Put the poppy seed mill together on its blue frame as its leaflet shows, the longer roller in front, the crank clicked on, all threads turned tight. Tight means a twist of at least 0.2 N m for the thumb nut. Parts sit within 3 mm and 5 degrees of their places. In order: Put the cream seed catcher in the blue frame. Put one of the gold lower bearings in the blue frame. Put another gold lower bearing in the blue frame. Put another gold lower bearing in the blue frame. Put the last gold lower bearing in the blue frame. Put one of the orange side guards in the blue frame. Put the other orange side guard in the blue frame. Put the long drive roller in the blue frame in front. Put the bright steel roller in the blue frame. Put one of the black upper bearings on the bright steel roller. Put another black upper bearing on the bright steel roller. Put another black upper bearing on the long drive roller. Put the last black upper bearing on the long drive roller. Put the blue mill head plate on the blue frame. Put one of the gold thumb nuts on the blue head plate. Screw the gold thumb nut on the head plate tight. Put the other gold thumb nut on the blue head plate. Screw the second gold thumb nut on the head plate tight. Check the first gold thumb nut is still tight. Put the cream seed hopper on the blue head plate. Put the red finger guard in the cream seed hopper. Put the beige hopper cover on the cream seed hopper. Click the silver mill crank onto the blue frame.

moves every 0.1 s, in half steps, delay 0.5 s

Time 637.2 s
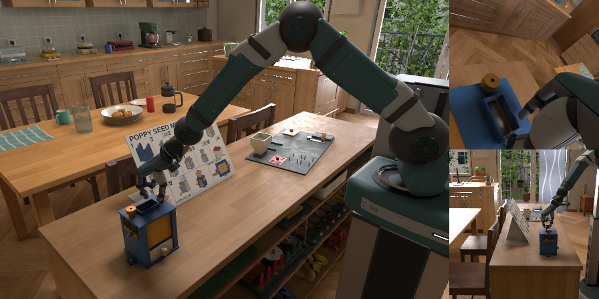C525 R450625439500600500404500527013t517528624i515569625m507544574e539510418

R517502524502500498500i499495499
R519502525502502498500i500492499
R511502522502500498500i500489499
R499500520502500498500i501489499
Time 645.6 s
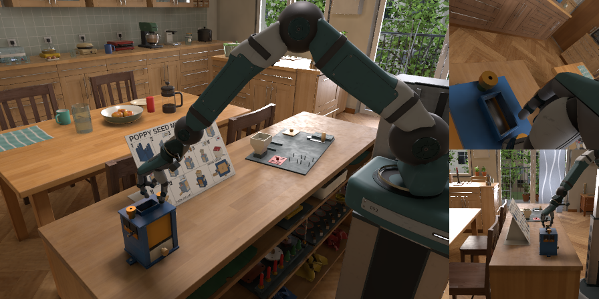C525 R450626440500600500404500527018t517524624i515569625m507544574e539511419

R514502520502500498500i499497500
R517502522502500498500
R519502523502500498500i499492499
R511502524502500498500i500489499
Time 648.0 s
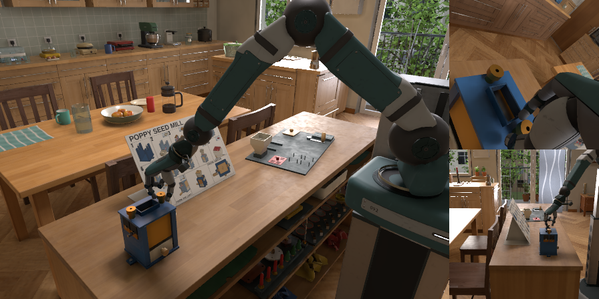C525 R456625440500600501404500527015t516527624i515569626m507544574e542507419

R503500521i500489498
R496500512502500500500i500493499
Ri500501501
Ri500503501
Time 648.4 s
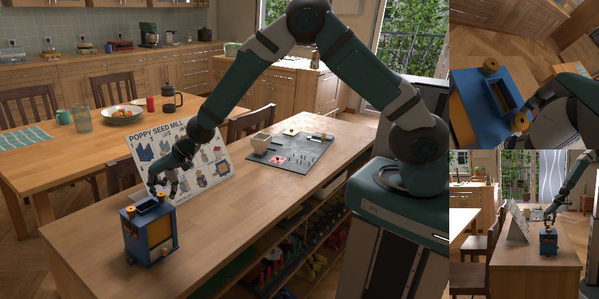C525 R458625443501600502404500527021t515524625i515577626m507544574e543507420

hold
R496500499i500502500
R478500497
R463500493498500500500
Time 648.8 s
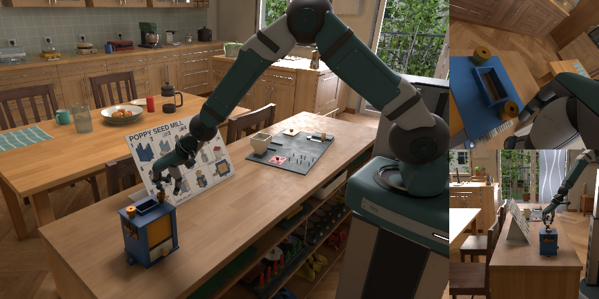C525 R459625447501600504404500528015t515524625i515565624m507544574e543507422

R465500489498500500500
R478500485498500502500
R488500482498500502500
R488500480498500502500t504504499
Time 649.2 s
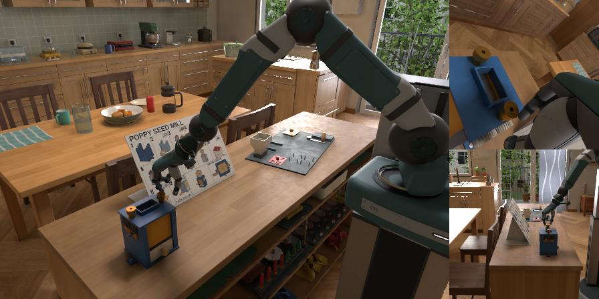C525 R459625448501600504404500527016t515525625i515568625m507544574e543507422

R485500478498500502500t506506499
R483498478496500501500t508509499
R489498478t507512498
R501498480t504512498
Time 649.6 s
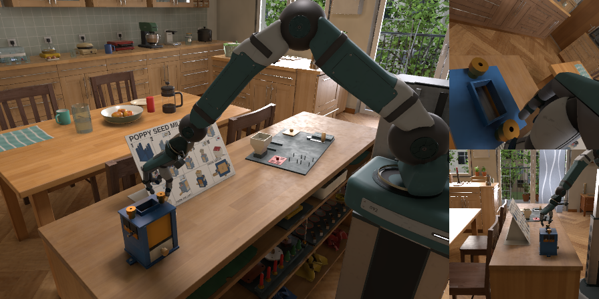C525 R453626446501600502404500527020t512521625i515569625m507544574e540510421

R525500491t500503500
R542500503t498498501
R535500511502500500500t497496501
R520500515502500498500
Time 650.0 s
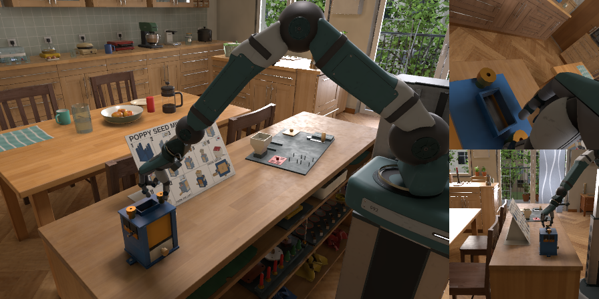C525 R450626441501600500404500527023t515519625i515569625m507544574e539511419

R514500518502500498500
R514500520502500498500
R517500522502500498500i500494499
R519502525502502498500i499491499
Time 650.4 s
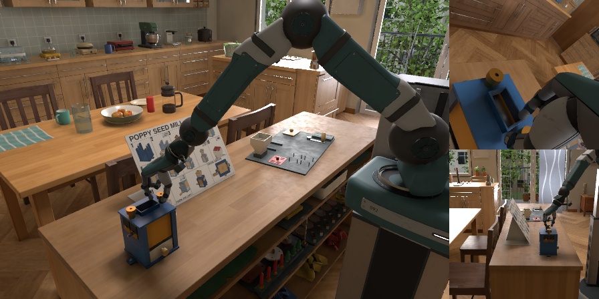C525 R455626439500600500404500527014t517528624i515569625m507544574e541508419

R513502524502502498500i500489499
R499500520502500498500i501488498
R475498509i501493499
R460500499498500500500i500501500
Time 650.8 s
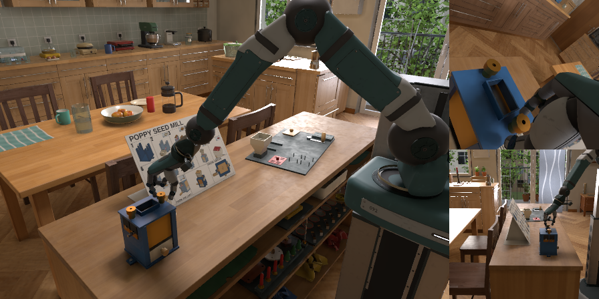C525 R457625442500600502404500527019t515525624i516575626m507544574e543507420

R467502492i500504501
R480500485498500502500
R486498482
R486500480498500502500
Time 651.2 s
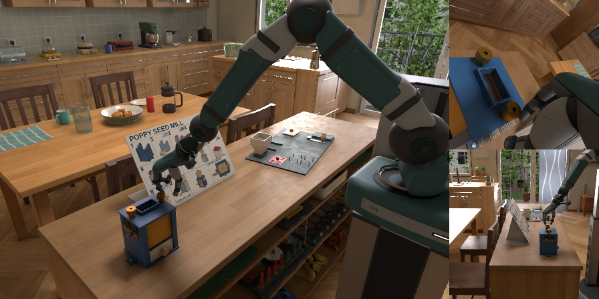C525 R459625447501600504404500527015t515525624i515566625m507544574e543507422

R485500478498500502500t505506500
R483498478498500502500t508509500
R489498478498500502500t508512499
R500500482498502502500t505512498
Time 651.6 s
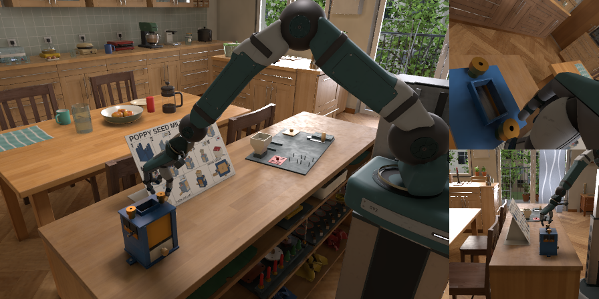C525 R453626446501600502404501527019t513522625i515568625m507544574e540510421

R525500491t500503499
R540498501502500500500t498498500
R535500509t497496501
R520500515502500498500
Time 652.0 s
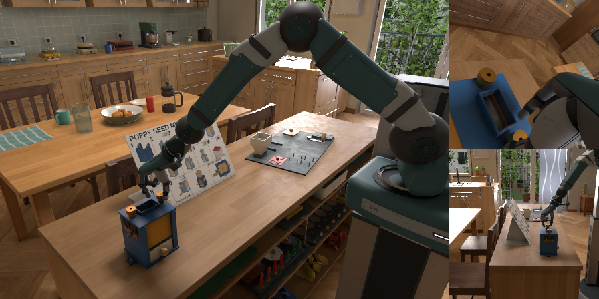C525 R450626441501600500404501527023t514518625i515568626m507544574e539511419

R514502518502500498500
R514500520502500498500
R517500522502500498500i499495499
R519500527502502498500i499492499
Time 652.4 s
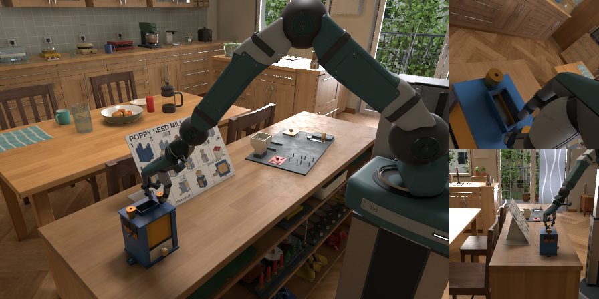C525 R455625439500600500404500527013t517528624i515568626m507544574e541508419

R513500526502502498500i500489498
R499500520502500498500i501488498
R477500509
R460502499498500500500i500501500
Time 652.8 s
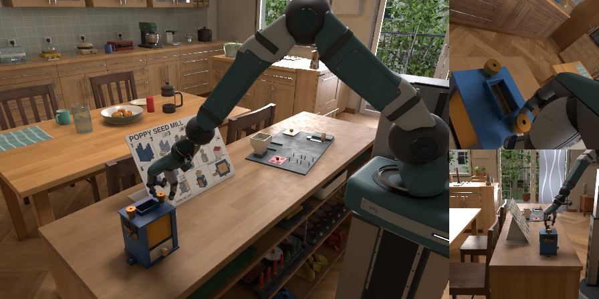C525 R457625442500600502404500527020t515525625i516575626m507544574e542507420

R465502491i500504501
R480498485498500502500
R488498480
R486500480498500502500
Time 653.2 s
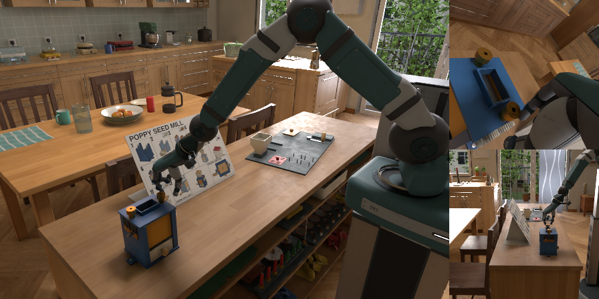C525 R459625447501600504404500528016t515525625i515566625m507544574e543507422

R483500480498500502500t505506499
R483498478498500502500t508509499
R489498476498500502500t509513498
R501500480498500502500t504512498
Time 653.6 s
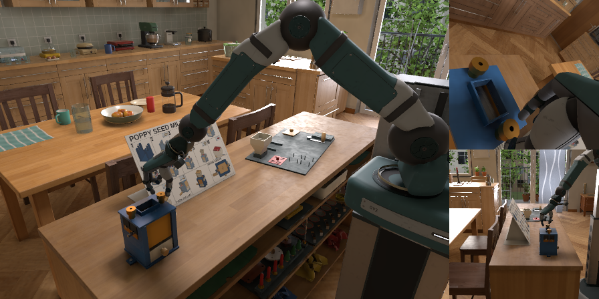C525 R453626446501600502404501527019t513522625i515568625m507544574e540510421

R525500491t500503500
R542498503502502500500t498498501
R535500511t498496501
R520500515502500498500t498497500
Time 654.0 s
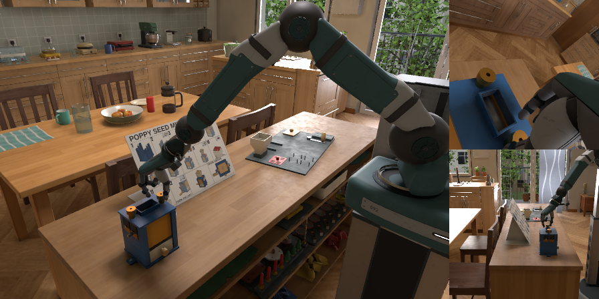C525 R450626441501600500404501527023t514518625i515568625m507544574e539511419

R512502518
R514500520502500498500
R517500522502500498500i499495499
R519500525502500498500i499492498
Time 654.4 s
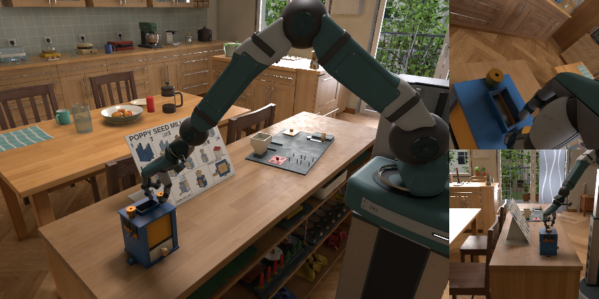C525 R455625439500600500404500527014t517527624i515568625m507544574e541508419

R513500526502500498500i500489498
R501500520i501488498
R483500504
R473502490498500502500i500501500
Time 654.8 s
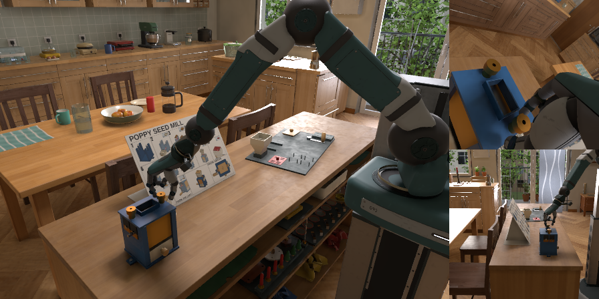C525 R457625442500600502404500527020t515525624i516575626m507544574e542507420

R476500483i500504501
R489500478498500502500
R496498483
R499500494498500500500
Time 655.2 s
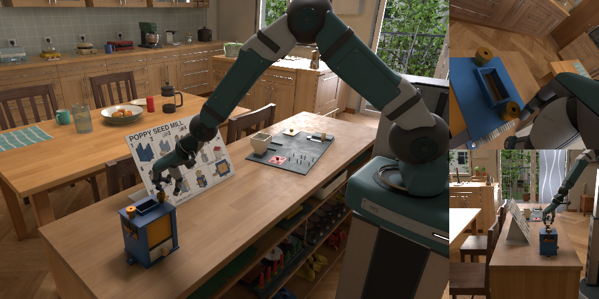C525 R459625447501600504404500527016t515524624i515567624m507544574e543507422

hold
R500500500500500500500
Rt500504500i500496500
hold
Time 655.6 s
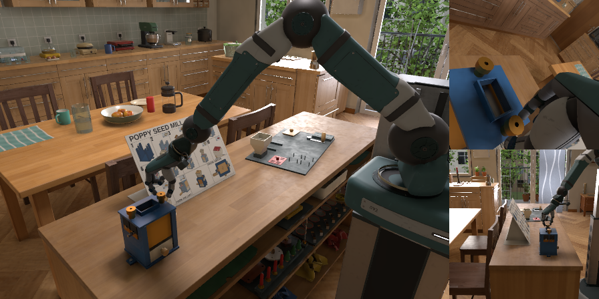C525 R455626444501600502404500527016t515525624i515568625m507544574e541509420

R500500502t500504500i500496500
Rt500504500i500501500
Rt500504499i500495499
Rt501515496i502484495m500500498
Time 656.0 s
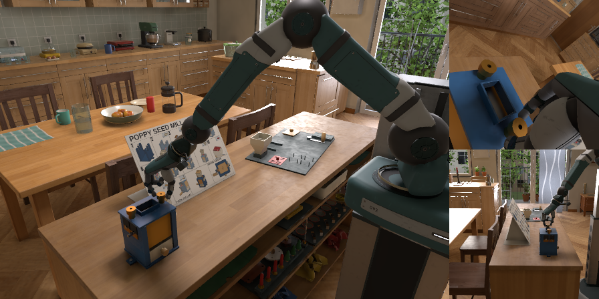C525 R455626443501600501404500527017t515525624i515568625m507544574e541509420

Rt502525491i504473490m500500497
Rt503528489i505471488m500500497
R500498500498502500500t502529489i505471488m500500497
R500500500494508501500m500500497
R502502502489518505500m500500497
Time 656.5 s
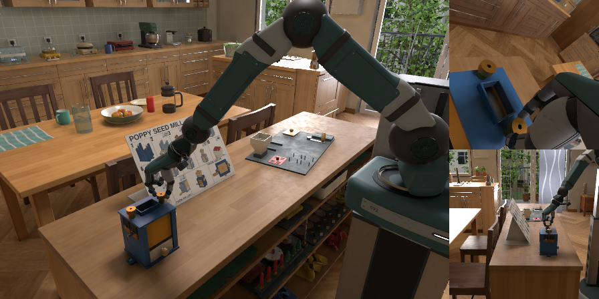C525 R455626443501600502404500527011t515529624i515566625m507544574e541509420

R503502504483528508500t503529488m500500497
R503504506476534511500
R505504507474538513500m500500497
R507504507474540517500
R507504509473542521500t508528489m500501497
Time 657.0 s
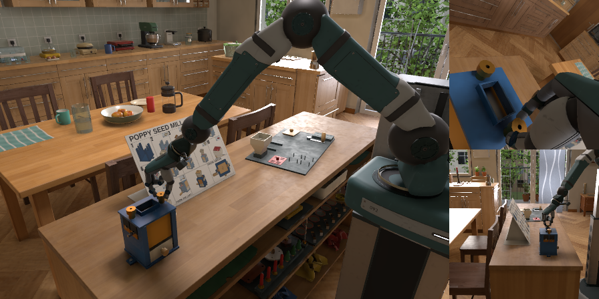C525 R455626443500600499405500530008t516530624i518563625m507544569e541509420

R509504509473540523500
R509504509475536523500
R509504509479530521500t510527489
R509504507484524518500
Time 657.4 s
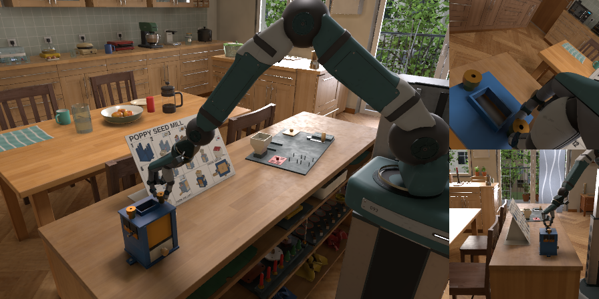C525 R455626443490598485415500552007t512531623i519562625m507544566e542509421

R509504507488516515500t511528488i501473487
R507502507493510507500
hold
R507502507500502500500
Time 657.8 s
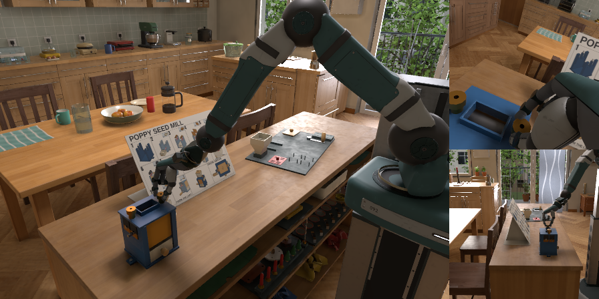C525 R455626443469591472433500574007t511532623i519562625m507545563e542508422

hold
hold
Rt508521493i502479492
Rt503507498i500493498
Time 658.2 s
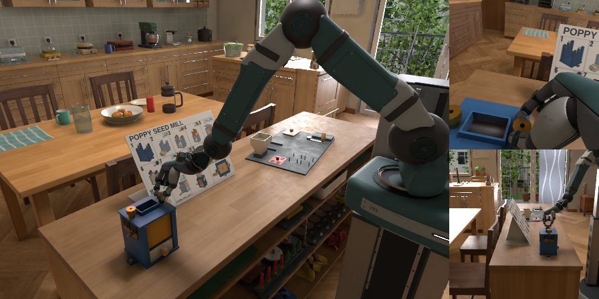C525 R455626443456584469442500582007t514532623i518562625m507545563e541509422

Rt500499500i500501500
R505500505t499497500i499503500
Rt499496500i499504500
Rt500494500i499505499m500499505
Ri498505499m500498507
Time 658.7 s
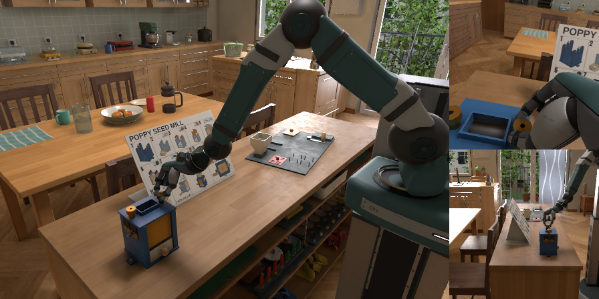C525 R455626443455584469442500582007t514532623i518562625m507545563e541509422

Ri498502500m500498507
R500500500502498500500t501499501m499500506
R500500500509490493500
R498498502516480484500i499499500m500501503
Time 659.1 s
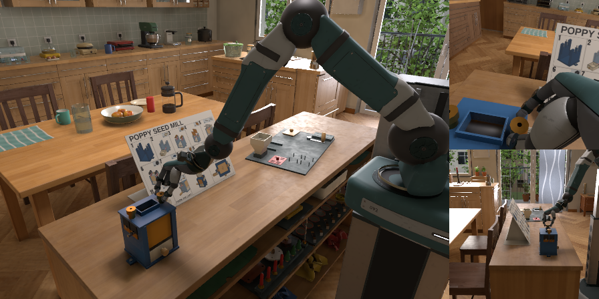C525 R455626443455584469443500582013t514528624i518567626m507545563e542509423

R496496501521472477500
R498498502524466473500
R498498502521468477500
R498498500516476484500
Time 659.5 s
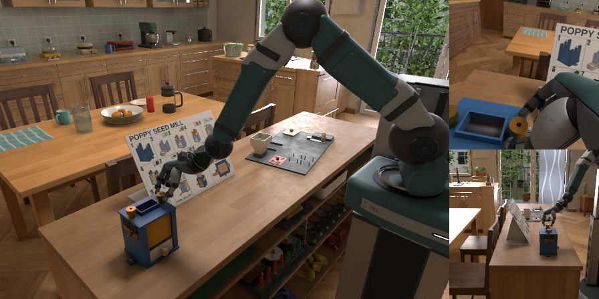C525 R455626443456584469443500582018t514523624i516571625m507543571e542509423

R500498500507488491500
hold
R500500502500500500500
hold
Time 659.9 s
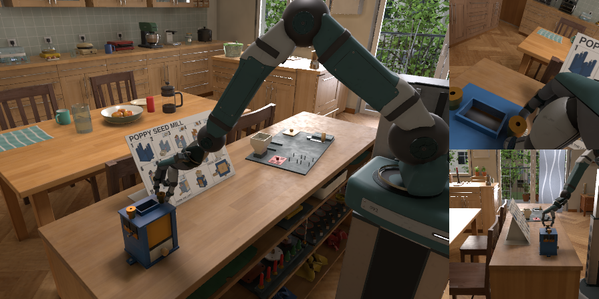C525 R456626444476594476427499569018t515524625i515570625m507543574e542508422

Rt500506500i500495500
hold
Rt500506500i500495500
Rt500505500i500495500
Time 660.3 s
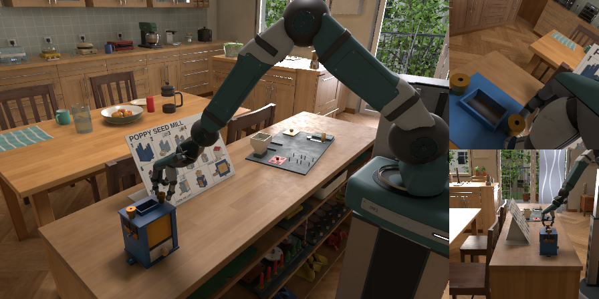C525 R456626444486597480420500560018t515524625i515570625m507544574e542508422

Rt500500499i500495500
Rt501509497i501492497m500500499
Rt502516495i503486495m500500497
R500500498t502518494i503484494
Rt502518495i502484495m500500497
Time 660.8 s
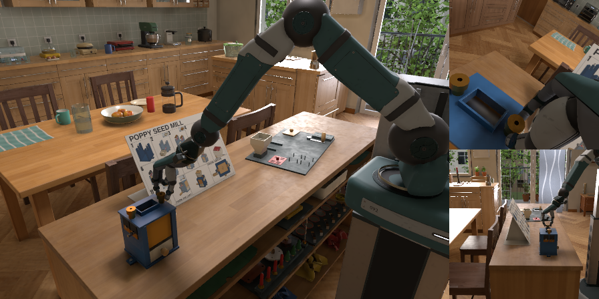C525 R456626444486597480420500560011t515529625i515566625m507544574e542508422

R500500498495508505500t503520494i503480493m500500497
R502500500489518511500t503522492i504478491m500500497
R504500501482528518500t505525490i505475489m500500497
R506502501477534523500t506527489i505472488m500500497
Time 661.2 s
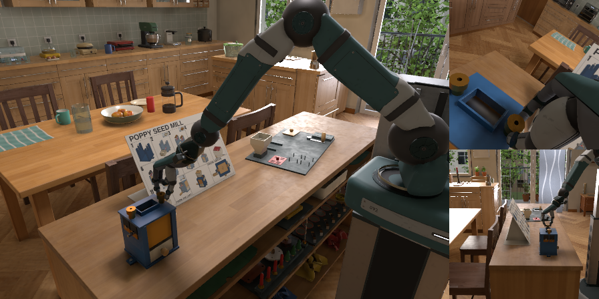C525 R456626445486597480420500560008t515531624i516563625m507544572e542508422

R506504501474536529500t507527488i505472487m500500497
R506504501473536535500t508527489m500500497
R506506501475534539500t510526489m500500497
R506506501474530541500
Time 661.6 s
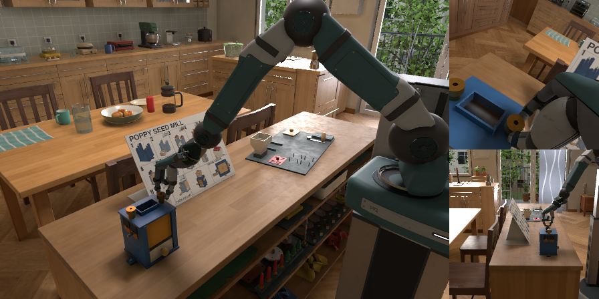C525 R456626445478595476426500567006t513532624i516563625m507544568e542508422

R506508501476526541500t513524491i504471487m500501498
R500506498480520542500t513520493i504474489
R495506495487512535500t512512496i503483493m500501500
R493504495491508525500t507508498i502488496m500500502
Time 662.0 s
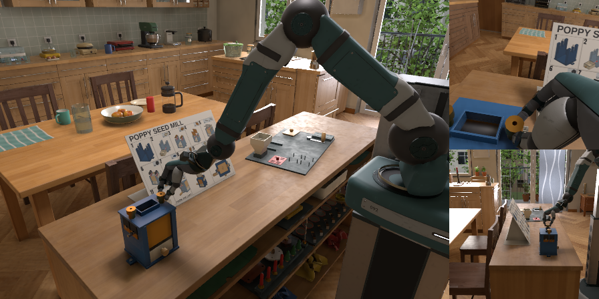C525 R457627444450581469446500584004t508535622i517563625m507544565e542509423

R490502497494504513500
hold
R488500496m500500502
hold
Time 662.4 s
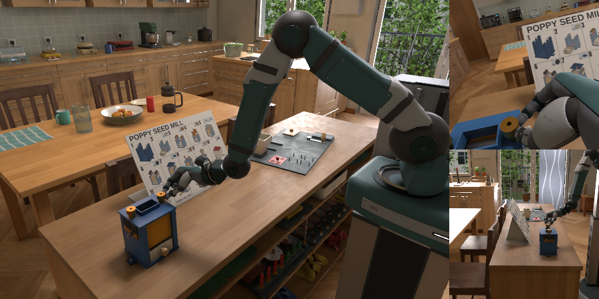C525 R458627445425558469462501593000t510541621i516558623m507545562e538515425

Ri502487495
Rt507501500i501493497m500500502
Rt507489502i500505500
Rt506481503i499512501m499499504
Rt507480504i499513502
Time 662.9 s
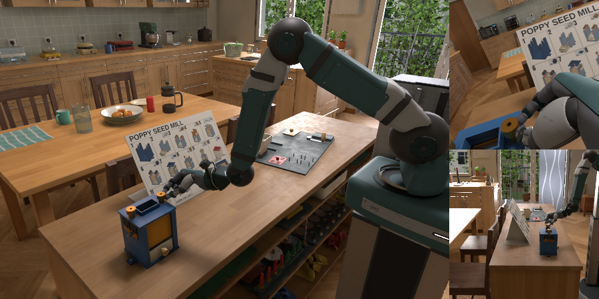C525 R458627445420551469465501593000t509541621i516559624m507545565e535519426

R492500499500500502500t507483503i499510501
R500500502t502494501i500503500m500500502
Rt500499500m500500502
R502496500t499502500m500500502
R500480500t499502500m500500502
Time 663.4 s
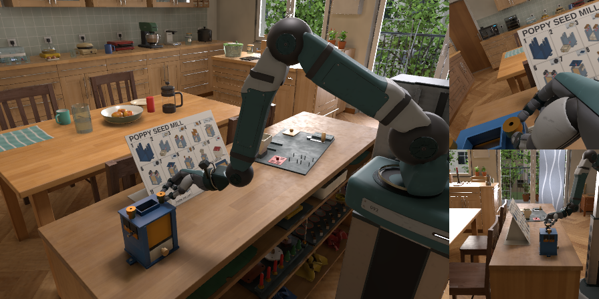C525 R457627444420550469464501593012t512529623i515567625m506544569e535519426

R500460500m500500502
R500454500m500500502
R500460500
R500478498
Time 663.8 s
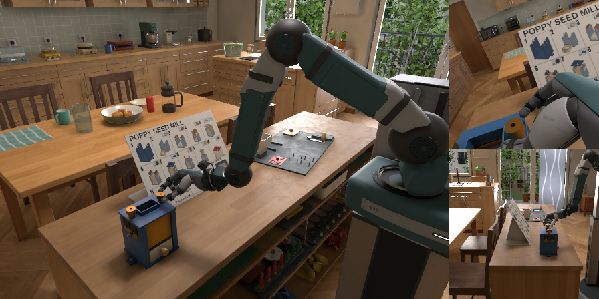C525 R457627444419550469464501593024t516519624i515573625m506543571e535519426

hold
hold
hold
hold
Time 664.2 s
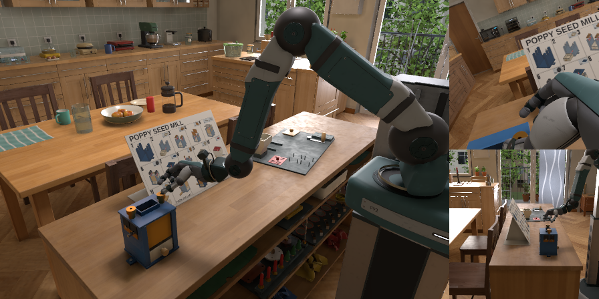C525 R457619445419550469464501593022t515521624i515573625m506543573e539513425

R500498500
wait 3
R496500499508494489500t500504500i500497500
R494500499517488478500t501515497i501487497m500500498
R492498497524482469500t500507499i500495499m500501500
R488498496530474459500t500497501i500502501m500500501
R486498496532468454500i499506502
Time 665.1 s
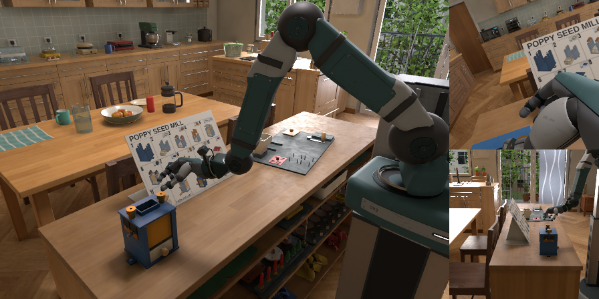C525 R457617444419550469464501593022t515521624i515573625m506543574e540511424

R486500496532464454500t500495501m500500501
R486502496528464457500
R486500496523466463500
R490500497518472472500
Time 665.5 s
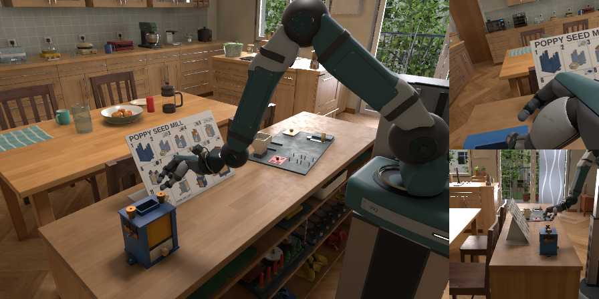C525 R456618444430564469457496590008t516531623i516564623m506543573e543508423

R494500499513480481500
R498500500505490491500
hold
hold
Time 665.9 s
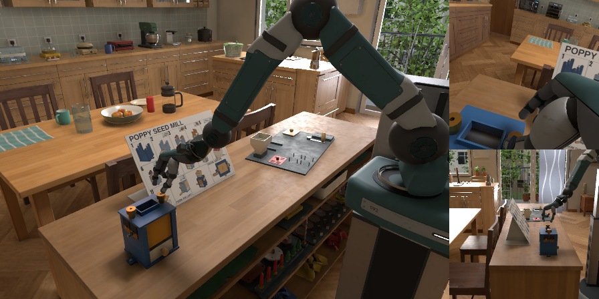C525 R454619444464589474433495574018t515524625i515570625m506543574e545505421

R500514500500500500500
R500526500
R498532500
R500530500
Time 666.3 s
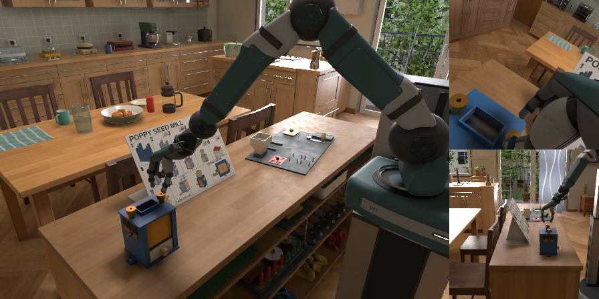C525 R454619443482596478422500563018t515524625i515570625m506543574e545505421

R500518500
hold
hold
Rt500507500i500495500
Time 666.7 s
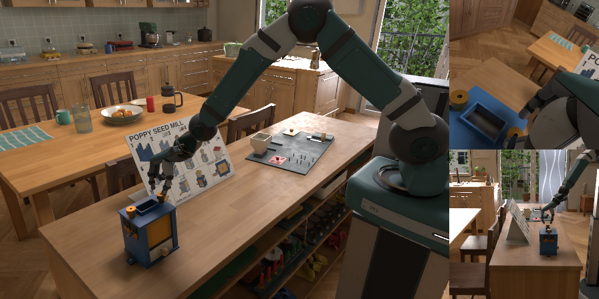C525 R454622443483596478422500563018t515524625i515570625m506543574e543507421

hold
Rt500502500i500494500
R500500500i500494500
Ri501494500
Ri501494500
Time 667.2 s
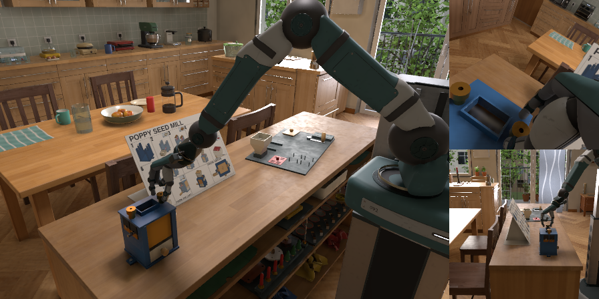C525 R453626443482596478422500563019t515523625i515570625m506543574e541509422

Ri501494500
Rt500507499i500496499
Rt501514497i501490496m500500497
Rt501519495i502486494
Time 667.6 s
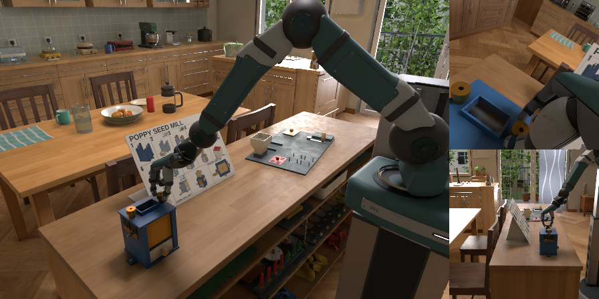C525 R454626443482596478422500563014t515525625i515564626m506543574e541509422

Ri502486494m500500497
R502500502496506503500t502520494i503483494m500500497
R504500503491514509500t502522493i504481492m500500497
R503500504486522514500t502524492i504479491m500500497
